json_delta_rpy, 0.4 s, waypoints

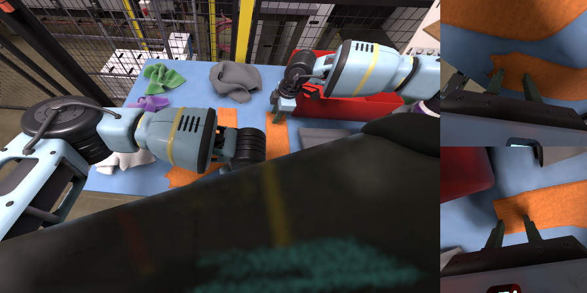R 471 -343 16, 0 0 -100, -93 37 0, 40. L 277 -111 16, -1 -1 -100, 20 -98 0, 40. Base. Head -17 63. Camera 175 -19 489, 43 -14 -89, -30 -95 0

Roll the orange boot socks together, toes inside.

{"right": {"position": {"x": 0.2, "y": 0.0, "z": -2.6}, "grip": 0.27}, "left": {"position": {"x": 0.1, "y": -0.1, "z": -2.1}, "grip": 0.27}, "base": {"forward": -0.1, "left": -0.2, "turn_left": 0.0}}
